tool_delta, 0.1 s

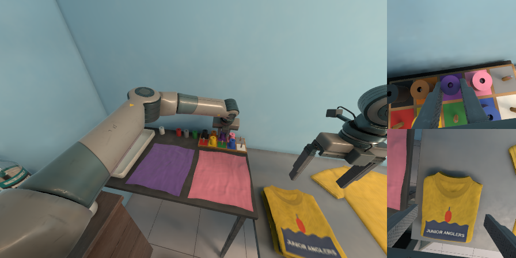R 395 373 241, 0 100 0, 98 0 -19, 128. L 175 487 611, 9 90 43, 98 0 -20, 32. Base. Head 11 36. Camera 1381, 0 58 81, 100 0 0

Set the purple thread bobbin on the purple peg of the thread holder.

R500500500 L499500503500500500495 B500500500
